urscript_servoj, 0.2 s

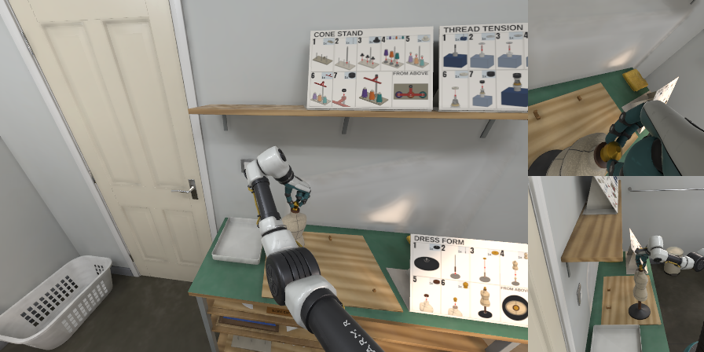R joints 64 -11 56 -46 -111 69, 616 -228 397, 1 0 -100, 19 -98 0, 16, tips 8 31 123, 24 61 125, 6 64 125, -10 43 56, -22 42 51. Torso joints 456. Base. Camera 85 -17 789, 88 -15 -44, -17 -99 0
servoj([1.1191, -0.1979, 0.9725, -0.7990, -1.9395, 1.1987])
rq_move(212)
set_thumb([0.008, 0.031, 0.123])
set_index([0.024, 0.061, 0.125])
set_middle([0.006, 0.064, 0.125])
set_ring([-0.010, 0.043, 0.056])
set_little([-0.022, 0.042, 0.051])
set_torso([0.456])
set_base([0.000, 0.000, 0.0000])

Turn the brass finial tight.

servoj([1.1185, -0.1970, 0.9747, -0.7991, -1.9444, 1.1977])
rq_move(203)
set_thumb([0.008, 0.028, 0.123])
set_index([0.024, 0.064, 0.125])
set_middle([0.006, 0.067, 0.125])
set_ring([-0.010, 0.041, 0.056])
set_little([-0.022, 0.040, 0.051])
set_base([0.000, 0.000, -0.0002])
